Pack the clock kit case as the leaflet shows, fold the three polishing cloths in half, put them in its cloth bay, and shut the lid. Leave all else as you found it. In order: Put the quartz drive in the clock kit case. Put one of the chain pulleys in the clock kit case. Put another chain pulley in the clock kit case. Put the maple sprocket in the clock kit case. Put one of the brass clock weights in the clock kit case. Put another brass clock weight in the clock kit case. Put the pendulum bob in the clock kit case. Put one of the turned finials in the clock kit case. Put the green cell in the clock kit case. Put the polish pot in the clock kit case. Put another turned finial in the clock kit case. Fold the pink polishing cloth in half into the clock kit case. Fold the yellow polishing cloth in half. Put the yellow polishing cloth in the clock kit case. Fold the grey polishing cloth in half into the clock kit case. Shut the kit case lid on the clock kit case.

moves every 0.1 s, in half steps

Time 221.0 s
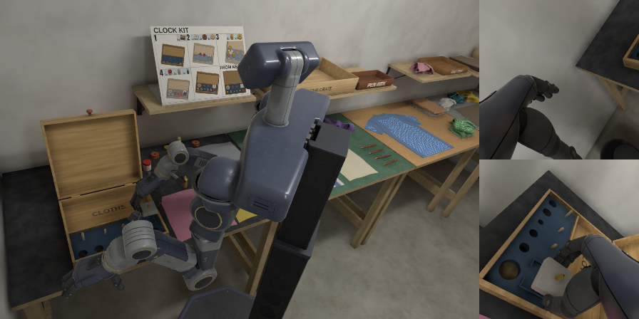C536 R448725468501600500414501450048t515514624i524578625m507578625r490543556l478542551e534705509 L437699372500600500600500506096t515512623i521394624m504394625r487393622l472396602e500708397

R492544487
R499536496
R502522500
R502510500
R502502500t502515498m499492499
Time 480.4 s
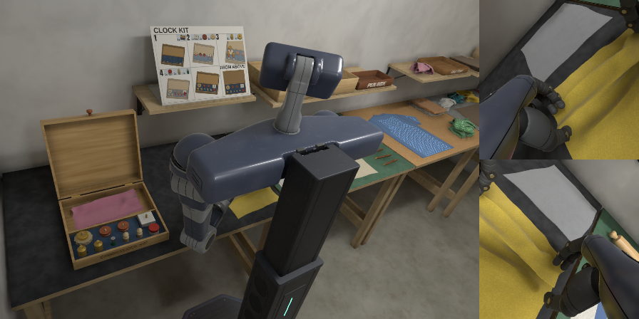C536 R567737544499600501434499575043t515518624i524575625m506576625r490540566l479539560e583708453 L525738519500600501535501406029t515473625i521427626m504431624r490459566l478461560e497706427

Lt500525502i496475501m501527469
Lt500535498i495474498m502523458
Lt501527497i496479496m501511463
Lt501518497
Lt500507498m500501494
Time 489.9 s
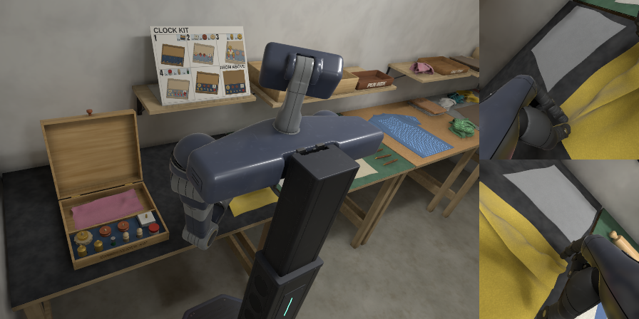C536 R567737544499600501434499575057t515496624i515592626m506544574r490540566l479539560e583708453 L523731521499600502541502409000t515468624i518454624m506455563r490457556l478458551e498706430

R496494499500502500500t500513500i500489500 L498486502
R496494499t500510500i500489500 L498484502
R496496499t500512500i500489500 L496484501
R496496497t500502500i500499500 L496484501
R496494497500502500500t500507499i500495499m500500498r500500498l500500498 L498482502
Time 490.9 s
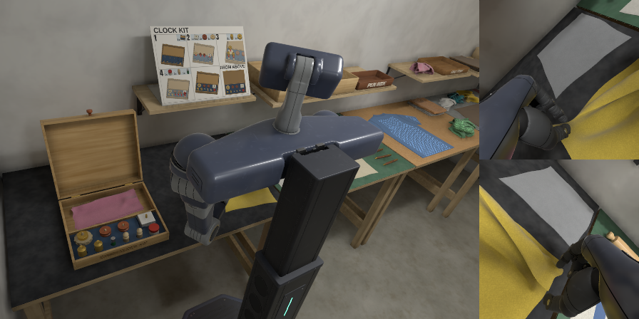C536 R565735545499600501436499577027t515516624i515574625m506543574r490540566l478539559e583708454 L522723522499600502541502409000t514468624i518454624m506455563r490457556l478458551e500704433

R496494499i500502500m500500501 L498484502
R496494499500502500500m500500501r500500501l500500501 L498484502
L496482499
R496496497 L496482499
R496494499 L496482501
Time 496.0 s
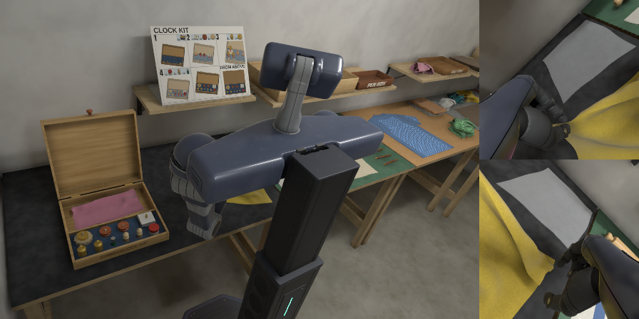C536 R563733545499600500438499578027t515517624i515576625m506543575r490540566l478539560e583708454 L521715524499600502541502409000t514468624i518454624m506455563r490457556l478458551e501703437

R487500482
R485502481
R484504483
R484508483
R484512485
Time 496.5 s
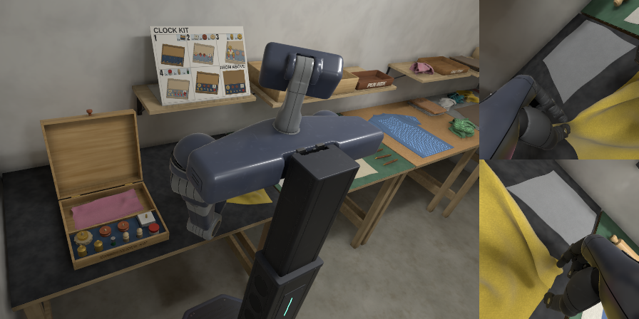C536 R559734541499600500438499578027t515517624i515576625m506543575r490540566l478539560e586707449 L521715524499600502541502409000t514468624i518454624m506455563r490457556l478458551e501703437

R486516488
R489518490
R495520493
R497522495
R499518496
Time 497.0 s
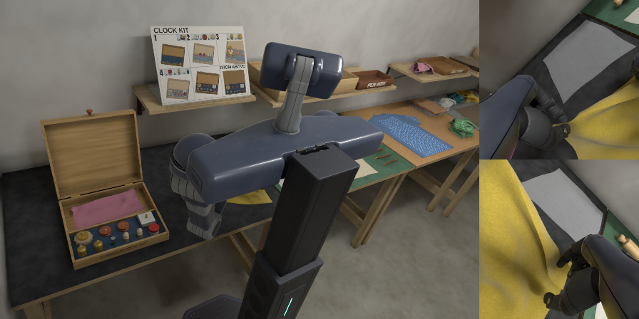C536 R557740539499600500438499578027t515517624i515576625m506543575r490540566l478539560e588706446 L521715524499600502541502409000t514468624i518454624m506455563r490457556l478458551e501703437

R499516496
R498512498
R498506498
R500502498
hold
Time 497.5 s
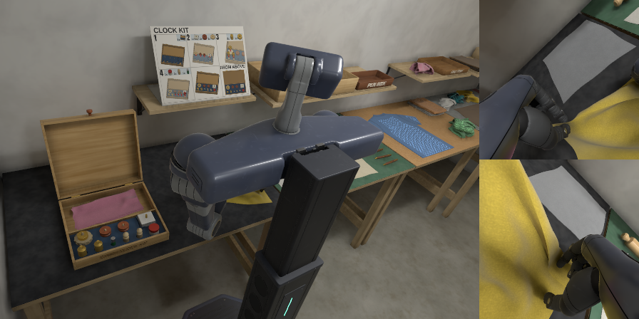C536 R557743539499600500438499578027t515517624i515576625m506543575r490540566l478539560e588705445 L521715524499600502541502409000t514468624i518454624m506455563r490457556l478458551e501703437

hold
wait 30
R498494498
R498488498
R500482500
R502480500
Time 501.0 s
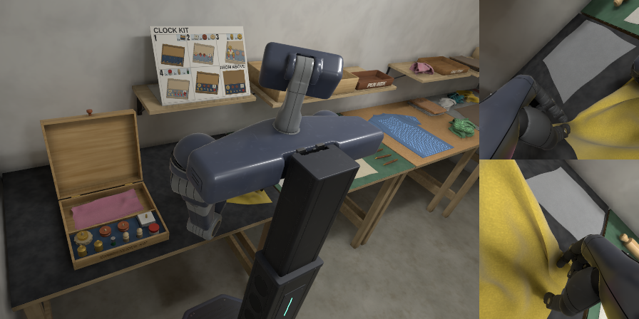C536 R557741539499600500438499578027t515517624i515576625m506543575r490540566l478539560e588706446 L521715524499600502541502409000t514468624i518454624m506455563r490457556l478458551e501703437

R505478505
R507480507
R509484509
R509488507
R507490507
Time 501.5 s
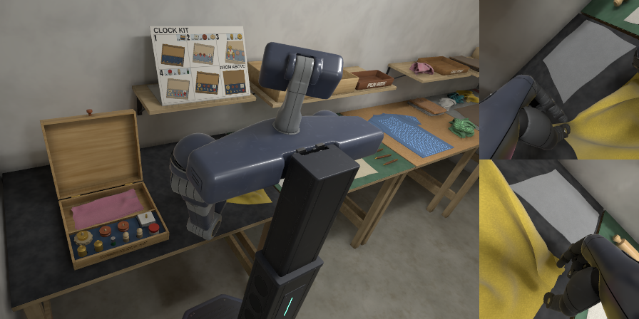C536 R559736541499600500438499578027t515517624i515576625m506543575r490540566l478539560e586707449 L521715524499600502541502409000t514468624i518454624m506455563r490457556l478458551e501703437

R503494505
R502496500
R500498498
hold
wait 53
R498502498502502500500
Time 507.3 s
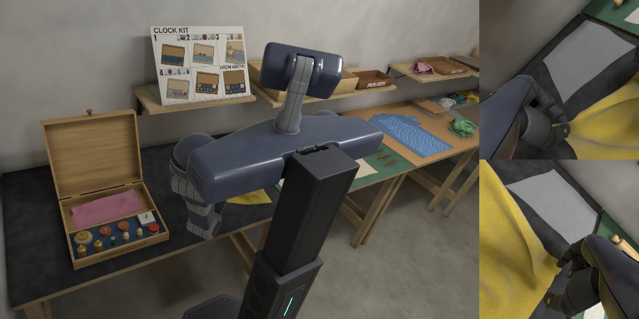C536 R560736542499600500438499578027t515517624i515576625m506543575r490540566l478539560e585707450 L521715524499600502541502409000t514468624i518454624m506455563r490457556l478458551e501703437

R494504497502504500500
R492508497502506500500
R492512497502508500500
R494516499502508502500
R494516499502506502500
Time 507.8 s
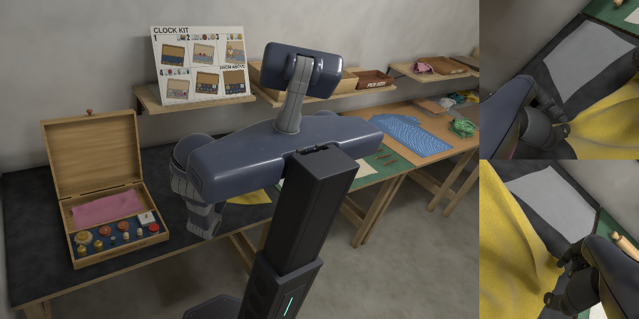C536 R558739542498600502442497582027t515517624i515576625m506543575r490540566l478539560e587706447 L521715524499600502541502409000t514468624i518454624m506455563r490457556l478458551e501703437

R496516497
R498516498
R498514498
R498512498
R500508498
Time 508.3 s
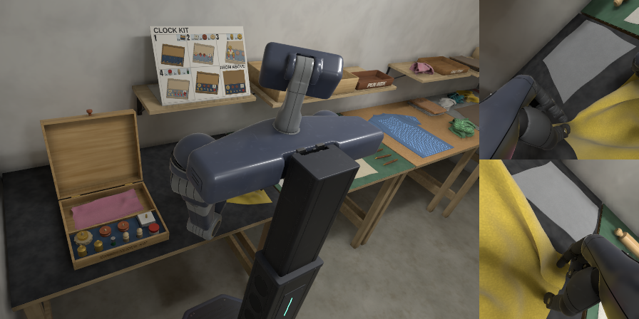C536 R557743542498600502443497582027t515517624i515576625m506543575r490540566l478539560e588706446 L521715524499600502541502409000t514468624i518454624m506455563r490457556l478458551e501703437

R500506498
Rt500501500
hold
hold
Rt500496500
Rt498489500
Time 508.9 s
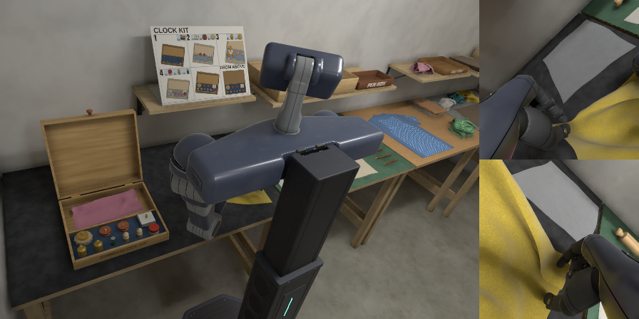C536 R557743542498600502443497582028t515517624i515576625m506543575r490540566l478539560e587706446 L521715524499600502541502409000t514468624i518454624m506455563r490457556l478458551e501703437

Rt499497501
hold
Rt499498501
Rt499496501
Rt499495501
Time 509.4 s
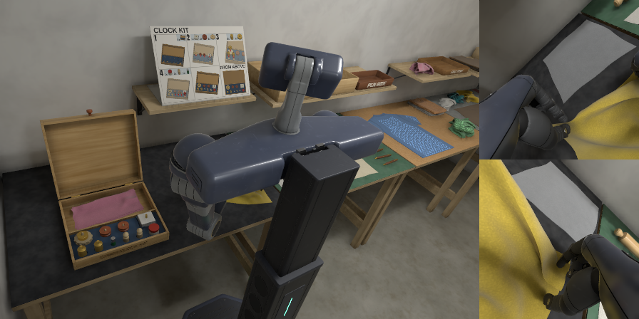C536 R557743543498600502443497582029t515516625i515576625m506543575r490540566l478539560e587706447 L521715524499600502541502409000t514468624i518454624m506455563r490457556l478458551e501703437

Rt499494500
Rt499492500
Rt498492500
Rt499493500
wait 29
Rt498490500
R503506494498500498500t498488500
R503504494496500497500
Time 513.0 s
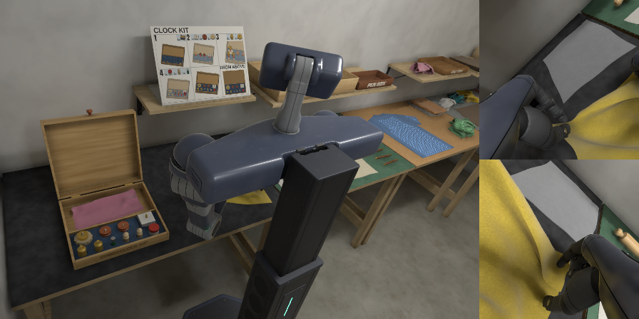C536 R557743543498600502443498582033t514512626i515576625m506543575r490540566l478539560e587706447 L520715524499600502541502409000t514468624i518454624m506455563r490457556l478458551e501703437

Rt498488500
Rt498489499
Rt498489499
Rt498489498
Rt499490498
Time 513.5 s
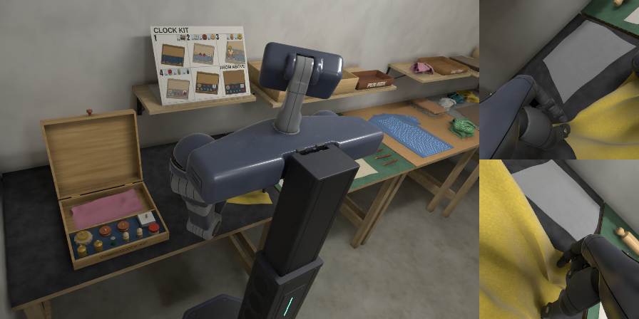C536 R557743542499600501443498582046t511499625i515576625m506543575r490540566l478539560e587706447 L521715524499600502541502409000t514468624i518454624m506455563r490457556l478458551e501703437

hold
hold
hold
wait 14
R500492498500496500500
R500486498502494500500
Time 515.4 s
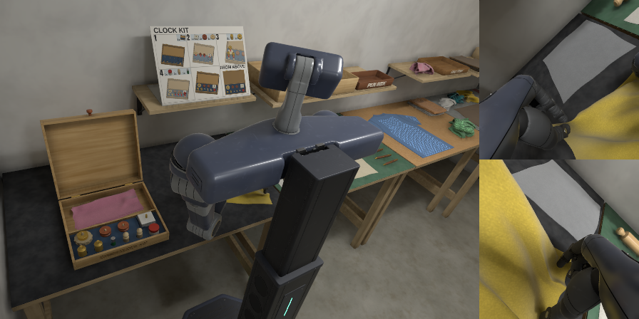C536 R557743542499600501442498582052t511493624i515576625m506543575r490540566l478539560e587706447 L521715524499600502541502409000t514468624i518454624m506455563r490457556l478458551e501703437

R500482498502496500500
R502482498
hold
hold
hold
Rt503503501i500498500
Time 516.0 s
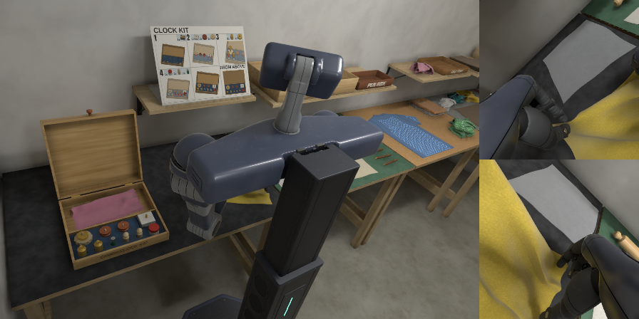C536 R558740542498600502441498581052t511493624i515576625m506543575r490540566l478539560e587706448 L521715524499600502541502409000t514468624i518454624m506455563r490457556l478458551e501703437

Rt504513501i500496500
Rt504514501i500496500
Rt502511500i500496500
Rt500509499i499496500
Rt500510500i500496500
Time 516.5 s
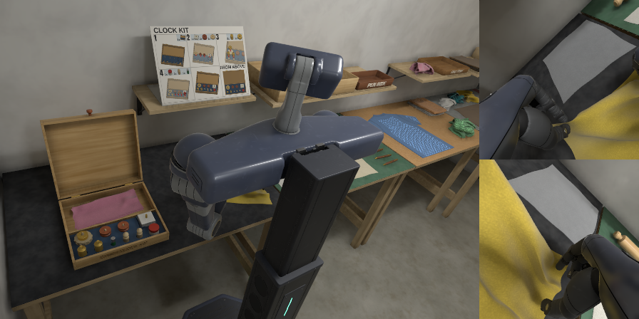C536 R558740542498600502441498581032t515510624i515571625m506543574r490540566l478539560e587706448 L521715524499600502541502409000t514468624i518454624m506455563r490457556l478458551e501703437

Rt500511500i500497500
Rt500512500
Rt500508500i499500500
Rt500504499i500494499m500500499r500500499l501500499
Rt500501500i500499500m500501500r500500499l501500500
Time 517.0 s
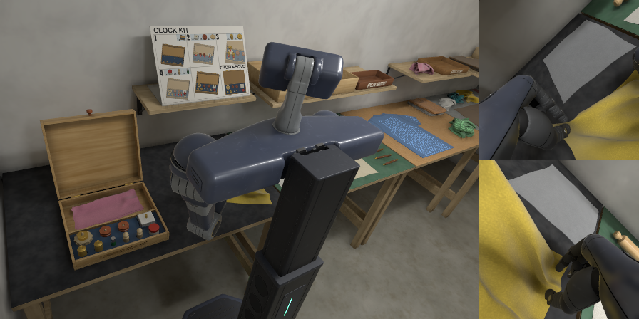C536 R558740542498600502441498581017t515522624i515567625m506543574r490540566l479539560e587706448 L521715524499600502541502409000t514468624i518454624m506455563r490457556l478458551e501703437

Rt500503500i500497500
Rt501511498i502491498m500500498r500500498l500500498
Rt500501500i500501500m500500501r500500501l500501500
Rt499500500m500500501r500500501l500500501
Rt499497501m500500501l500500501
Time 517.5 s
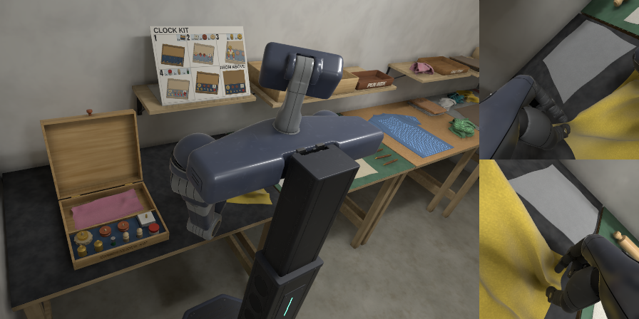C536 R558740542498600502441498581014t515526624i516566625m506544575r490540566l479539560e587706448 L521715524499600502541502409000t514468624i518454624m506455563r490457556l478458551e501703437

R501498496
hold
hold
R500498498
hold
R501498496
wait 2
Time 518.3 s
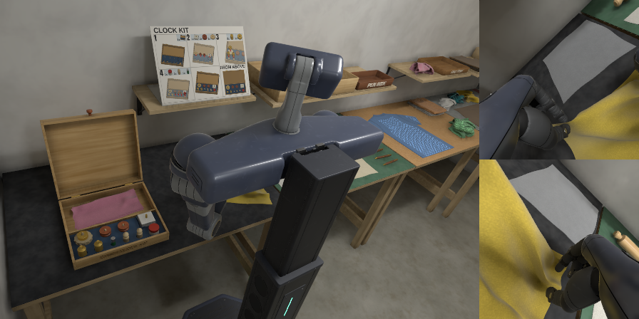C536 R558740542498600502441498581015t515526624i515567625m506544574r490540566l479539560e587706447 L521715524499600502541502409000t514468624i518454624m506455563r490457556l478458551e501703437

R500498498
R501498496
hold
hold
R500498498
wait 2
R500506498
R500512498
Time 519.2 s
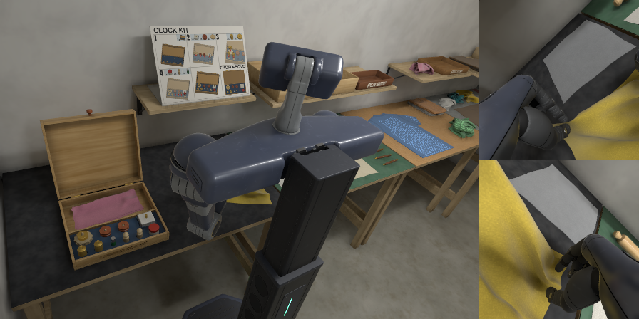C536 R558740542498600502441498581015t515526624i515567625m506544574r490540566l479539560e587706447 L521715524499600502541502409000t514468624i518454624m506455563r490457556l478458551e501703437

R498512498
R498510498
R498510498
R501508496
hold
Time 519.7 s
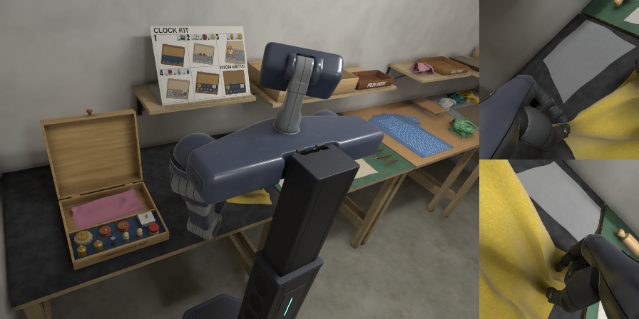C536 R558743542498600502441498581015t515526624i515567625m506544574r490540566l479539560e587706446 L521715524499600502541502409000t514468624i518454624m506455563r490457556l478458551e501703437

hold
hold
hold
hold
Rt501499500
Lt502488497
hold
Rt501498501
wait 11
Rt501498500
hold
Rt501503500i500497500
Rt500504500i500496500
hold
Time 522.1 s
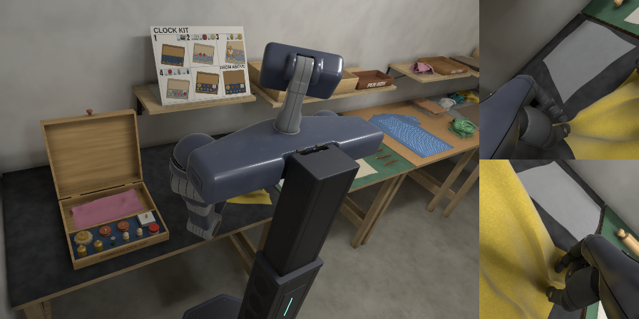C536 R558743542498600502441498581012t515527624i516565625m506543574r490540566l479539560e587706446 L521715524499600502541502409000t514467624i517454624m506455563r490457556l478458551e501703437

Rt500505500i500496500
Rt500505500i500496500
Rt500506500i500496500
R498504500t500502499i500496500
Ri500496500
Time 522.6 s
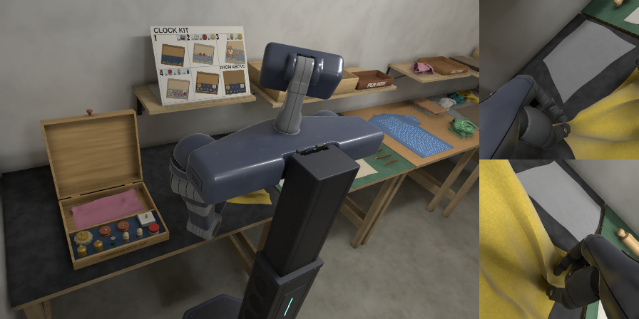C536 R558743541499600501441498581009t515528625i516559625m506544574r490540566l479539560e587706447 L521715524499600502541502409000t514467624i517454624m506455563r490457556l478458551e501703437

Ri500495500
Ri501495500
Rt501502500i501495500
Ri501495500
Ri501495499
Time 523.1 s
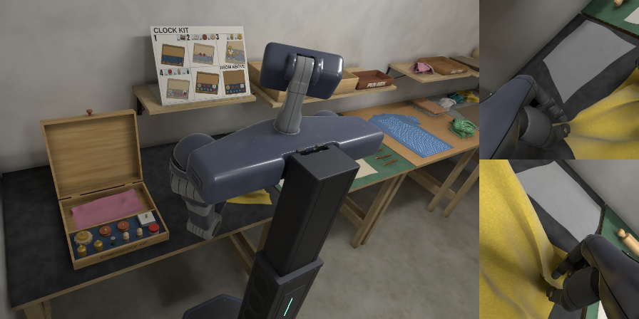C536 R558743542499600501441498581006t515527625i517553626m506543574r490540566l479539560e587706447 L521715524499600502541502409000t514467624i517454624m506455563r490457556l478458551e501703437

Ri500495499
Rt501504499i500498499
Rt501509498i501495498m500500499r500500499l500500499
Rt501514497i502490496m500500497r500500497l501500497
Rt501516497i501492497
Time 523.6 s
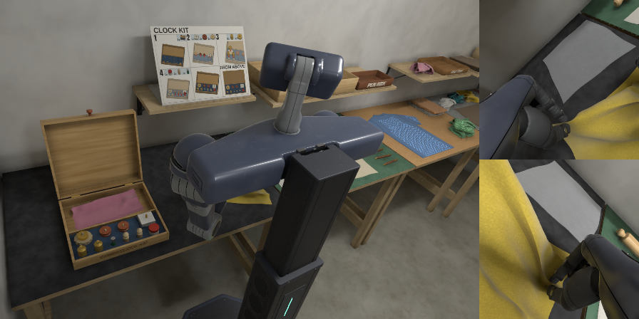C536 R558743542499600501441498581000t515529624i518544623m506544572r490540564l479539558e587706447 L521715524499600502541502409000t514467624i517454624m506455563r490457556l478458551e501703437

Rm500500497r500500497
Rt501515497i501494498m500500497r500500497l501500497
Ri501492497m500500497
Rt502514496m500500497r500500497
Rm500500497r500500497l500500498
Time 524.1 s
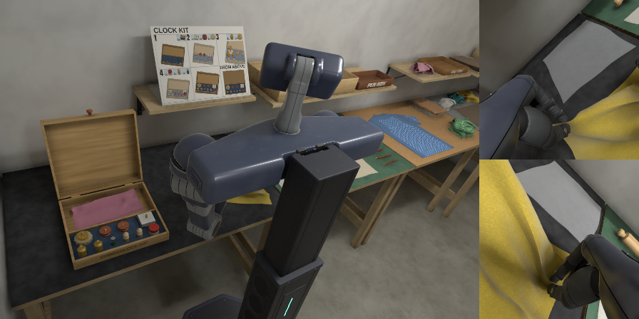C536 R558743542499600501441498581000t515531625i518545623m506544568r490540560l479539554e587706447 L521715524499600502541502409000t514467624i517454624m506455563r490457556l478458551e501703437

Rt502515496m500500497l500500498
Rm500500497r500501497
Rm500500497l500501498
Rm500501498
Rm500501498r499501499
Rm500501499l500501499
R500498500r499502499 L498498498
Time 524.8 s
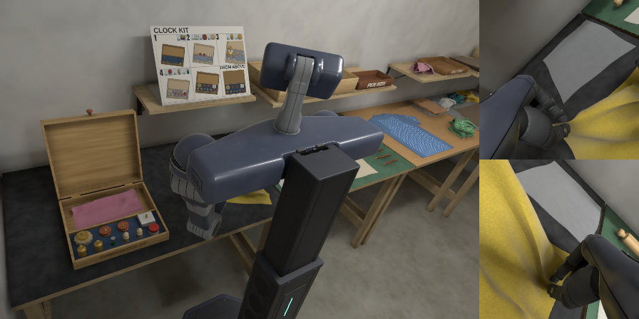C536 R558743542499600501441498581000t515531625i518545623m506545563r490541557l479541551e587706447 L521715524499600502541502409000t514467624i517454624m506455563r490457556l478458551e501703437

R500492500500498500500 L496496497
R500480502i502491496l500501500 L494492497
R502470502502498500500 L492490497
R502466502t501514496 L492488497
R501466506500498500500 L492488497500502500500
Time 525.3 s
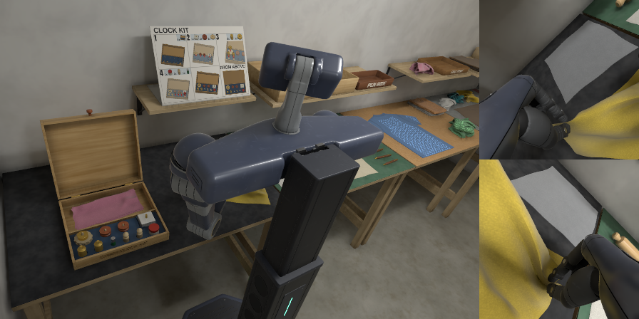C536 R558738542498600502440498580000t515531625i522544623m506545563r490542556l478542551e586707449 L519713524499600502541502409000t514467624i517454624m506455563r490457556l478458551e500703438

R501466508498496500500 L490488498
R499468508 L490490498
R499466506500498500500 L490490498498500500500
R499466506500498500500 L492488497
R499466506i498494497 L492488497500502500500
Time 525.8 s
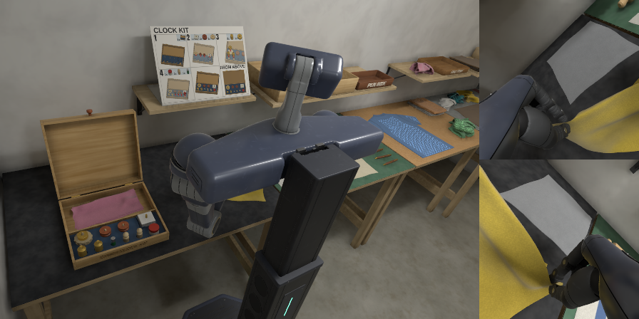C536 R559729545498600501438498578000t512532624i522543623m506545563r490542556l478542551e583708455 L517711524499600501540501409000t514467624i517454624m506455563r490457556l478458551e500702439

R499466508500498498500 L490490498
R497466508 L490490498
R497466506498498500500 L490488498
R497466504498498500500t504512497 L490488498
R495466503i499491496 L492488499498502500500
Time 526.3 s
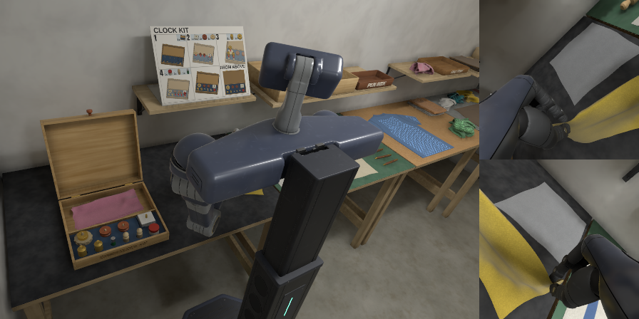C536 R558720547499600500436499577000t512534624i520545624m506545563r490542556l478542551e579708464 L514708524499600501540501408000t514467624i517454624m506455563r490457556l478458551e500702440

R493466503500498500500 L492488497
R491466503 L490490496
R491466503500498500500t505513497 L490490498
R493466503500498498500 L490488498
R493466503498498498500 L490488496
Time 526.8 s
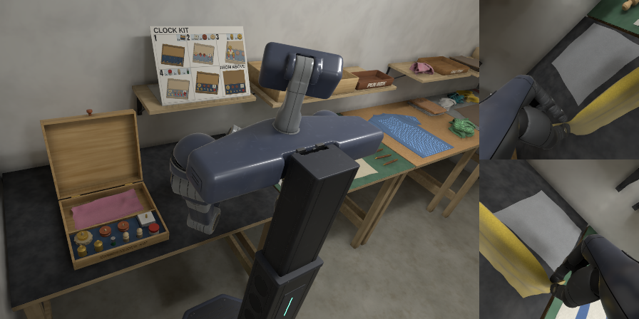C536 R556711549500600500435500576000t511534624i518545624m506545563r490542556l478542551e576708472 L512705524499600500539500408000t514467624i517454624m506455563r490457556l478458551e500701441

R491466503498498500500 L490490496
R494470501500498500500 L492490499
R496476501 L492492499
R496480499 L494494497500502500500
R496486499 L496494497
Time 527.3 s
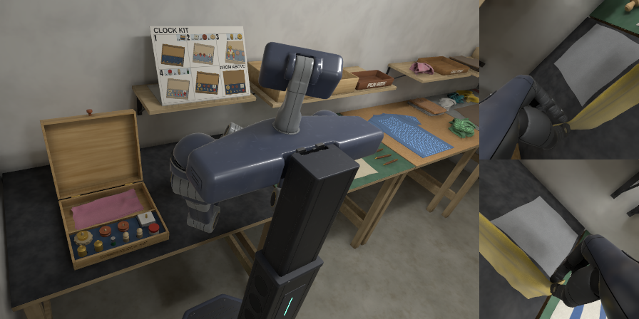C536 R555704550500600500434500575000t511534624i518546624m506545563r490542556l478542551e573707479 L510703524499600500538500408000t514467624i517454624m506455563r490457556l478458551e499701442

R498492500500498500500
R498496498 L498498498
hold
hold
hold
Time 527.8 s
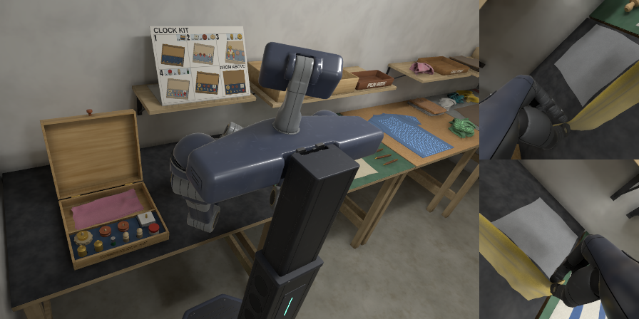C536 R555703550500600499434500575000t511534624i518546624m506545563r490542556l478542551e572706480 L510703524500600500538500408000t514467624i517454624m506455563r490457556l478458551e499701443

hold
hold
hold
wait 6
R489496494 L489496494
R477494490 L475494490
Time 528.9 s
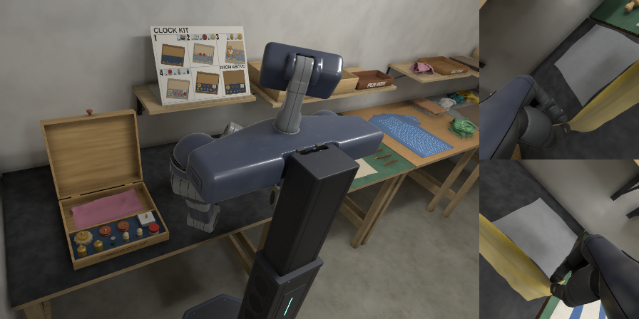C536 R554703550500600499434500575000t511534624i518546624m506545563r490542556l478542551e572706480 L509703524499600500538500408000t514467624i517454624m506455563r490457556l478458551e499701442

R462490486 L460492486
R452486482 L450488482
R444484481500498500500 L445486479
R442486481 L443488479
R443486479500498500500 L442488481
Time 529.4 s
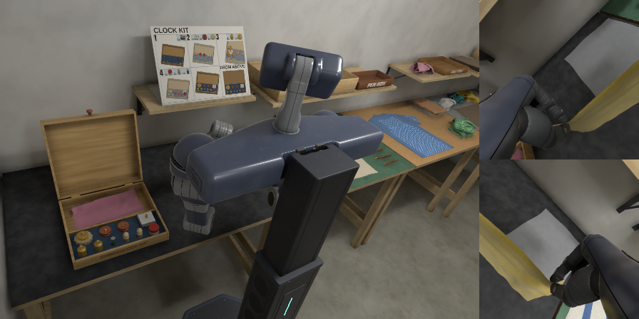C536 R541700546500600499433501574000t511534624i518546624m506545563r490542556l478542551e570706480 L496700520500600500538500408000t514467624i517454624m506455563r490457556l478458551e496702440

R443488479 L442490481
R443492479502498500500 L443494479
R443496477 L441496477502498500500
R443498477502496502500 L441496477
R443498477 L443498477
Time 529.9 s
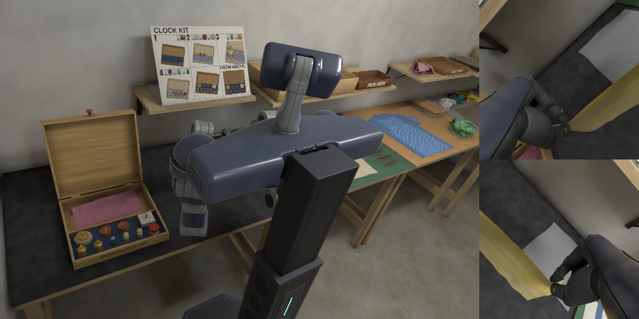C536 R525698540500600500431500573000t511534624i518546624m506545563r490542556l478542551e568706480 L480698515500600501539501408000t514467624i517454624m506455563r490457556l478458551e492703437

R443498477 L443498477
R443498479500498500500 L443498477
R443498479500496500500 L443498477502498500500
R443498477 L443500477
R443498477502498502500 L443500477
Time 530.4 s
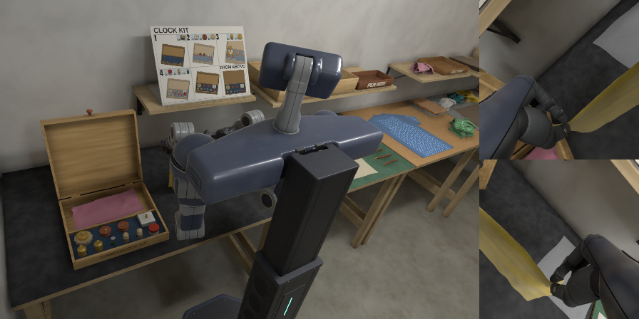C536 R509698535500600500430500571000t511534624i518546624m506545563r490542556l478542551e563705481 L464698509500600502540502408000t514467624i517454624m506455563r490457556l478458551e489704435

R445498477502498502500 L443498477500498502500
R445498477502498502500 L443496479502498502500
R445498477 L445498479
R445496479502496500500 L443498477
R443498477 L443498477
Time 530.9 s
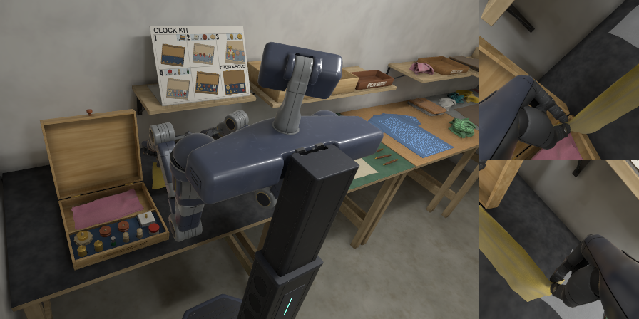C536 R493698529499600501428498570000t511534624i518546624m506545563r490542556l478542551e558703482 L448698504499600502540502408000t514467624i517454624m506455563r490457556l478458551e485704435

R443498477500498502500 L443498477502498500500
R445498479500498502500 L445498477e490494511
R445498479502496502500 L445498479
R445498477 L445498479
R445498479 L443498477502498502500
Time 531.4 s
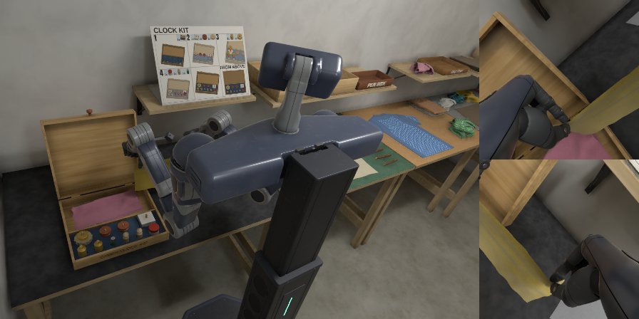C536 R477698524498600502427497568000t511534624i518546624m506545563r490542556l478542551e551700483 L433698498499600503541503409000t514467624i517454624m506455563r490457556l478458551e481703437

R445498479502498502500 L443498477
R445500479502496502500 L445500479
R445500479502496502500 L445500479502498502500
R445500479 L445498479
R444500481502498502500 L445498479502498502500
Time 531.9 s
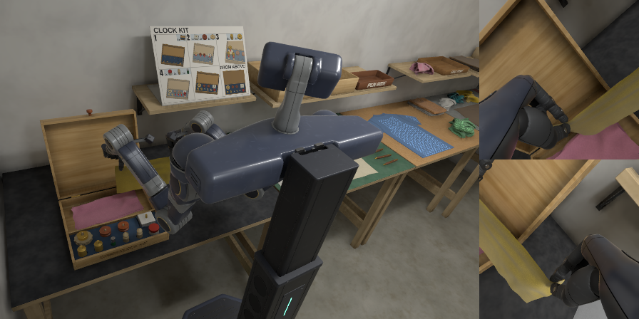C536 R461698518497600503425496566000t511534624i518546624m506545563r490542556l478542551e542695484 L417698493498600504542505410000t514467624i517454624m506455563r490457556l478458551e475700440

R444500481502498502500 L445498479
R446498480502496502500 L445500479502498500500
R446498480 L445500479504498501500
R445500479501498504500 L445500477
R444500481501498504500 L445498477502498502500
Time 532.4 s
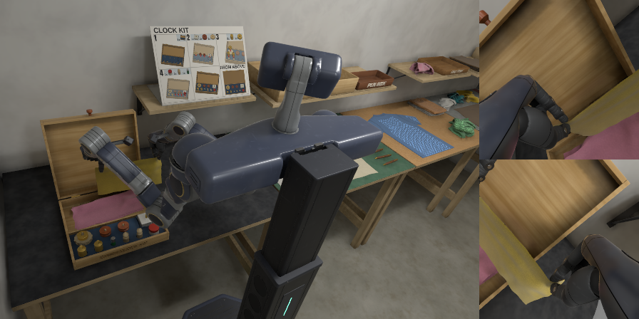C536 R445698513495600504424494564000t511534624i518546624m506545563r490542556l478542551e534689484 L401699487498600506543507410000t514467624i517454624m506455563r490457556l478458551e467697442

R446498482502496502500 L445498479
R446498482502496502500 L445498479502500502500
R446502482 L445500479502498502500
R446508482502498502500 L446506482504498503500
R450514484503496505500 L450514484504498503500
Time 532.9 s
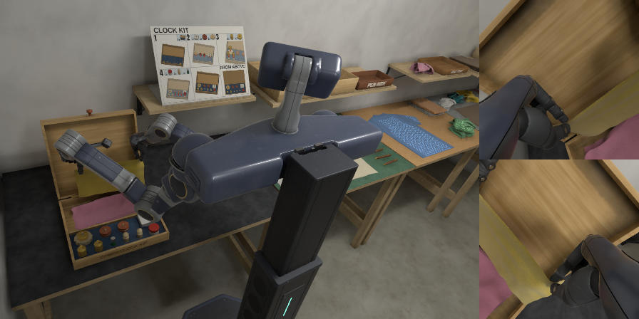C536 R429699508494600505422492562000t511534624i518546624m506545563r490542556l478542551e525681482 L385699482497600508545509411000t514467624i517454624m506455563r490457556l478458551e458693442

R461522488 L461520488502496502500
R475526492 L473524492502496502500
R488522498500498502500 L486522496
R500518502 L498518498
R504512501 L504510499
